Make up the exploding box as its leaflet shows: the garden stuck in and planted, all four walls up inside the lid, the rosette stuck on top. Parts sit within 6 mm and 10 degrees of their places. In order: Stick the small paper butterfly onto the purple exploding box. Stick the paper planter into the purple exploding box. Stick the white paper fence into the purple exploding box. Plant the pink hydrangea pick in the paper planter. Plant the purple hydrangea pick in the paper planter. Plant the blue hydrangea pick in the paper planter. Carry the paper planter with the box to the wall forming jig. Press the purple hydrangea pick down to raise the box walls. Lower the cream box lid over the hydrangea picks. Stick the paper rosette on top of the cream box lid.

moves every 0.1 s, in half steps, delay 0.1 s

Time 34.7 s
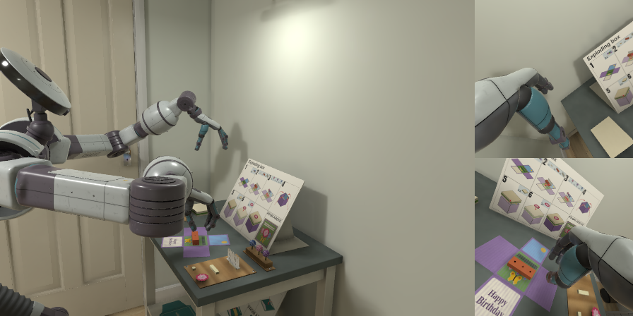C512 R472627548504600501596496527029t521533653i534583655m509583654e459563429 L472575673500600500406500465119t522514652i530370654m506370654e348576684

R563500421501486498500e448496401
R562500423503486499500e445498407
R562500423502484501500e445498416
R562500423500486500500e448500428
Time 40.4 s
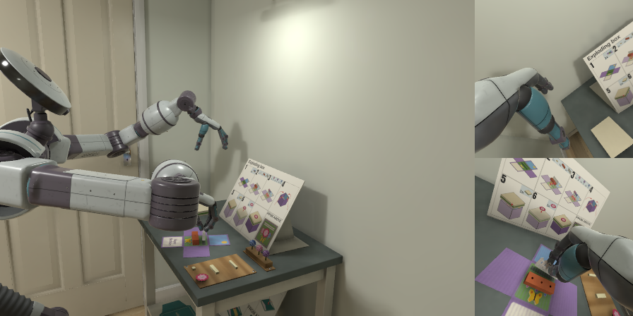C512 R471635565505600501599495513000t522549652i533567654m509566654e464568448 L472575673500600500406500465119t522514652i530370654m506370654e348575684

R500500500
hold
hold
hold
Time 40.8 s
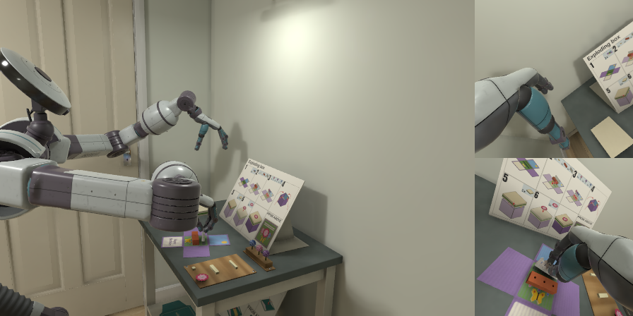C512 R471636566505600501599495513000t522549652i533567654m509566654e464569449 L471575673500600500406500465119t522514652i530370654m506370654e348575684

hold
R500504500500496500500
R500508500500492500500
R501512498500492500500
R501512498500494500500
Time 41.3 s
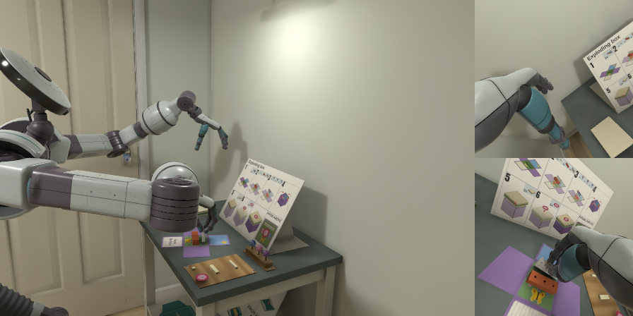C512 R471637566505600501599495516000t522549652i533567654m509566654e464569448 L471575673500600500406500465119t522514652i530370654m506370654e348575684

R500514500
R500514500
hold
hold
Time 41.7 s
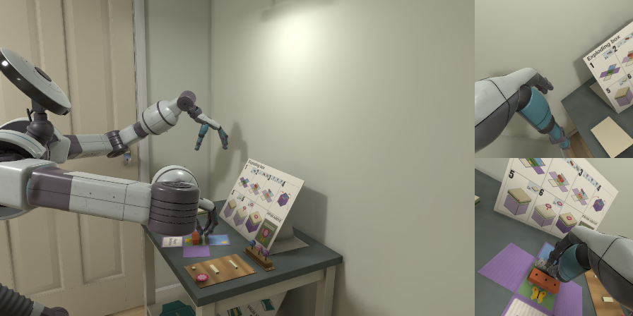C512 R471640566505600501598495519000t522549652i533567654m509566654e464571447 L471575673500600500406500465119t522514652i530370654m506370654e348575684

hold
hold
hold
hold
hold
hold
hold
R500504500
R500506500
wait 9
R500504500t500504499i500498500m500498499
R500502500t499500500i500499500m500499500
Rt500499500i500501500m500501500
R500500500e501492498
R500498500t500499500i500501500m500501500
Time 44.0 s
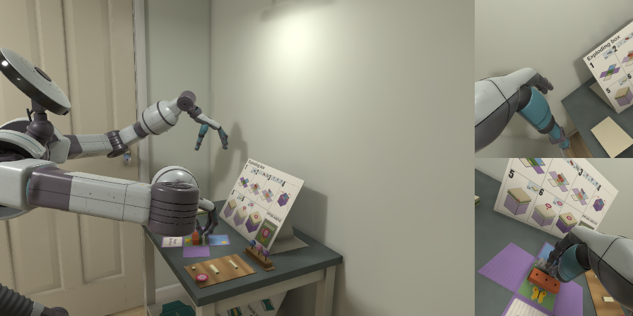C512 R471640566505600501598495519000t521547653i534568654m509566654e464571447 L471575673500600500406500465119t522514652i530370654m506370654e348575684

R500496500i500502500m500501500
R500498500t500496500i500504500m500504500
hold
Rm500505500
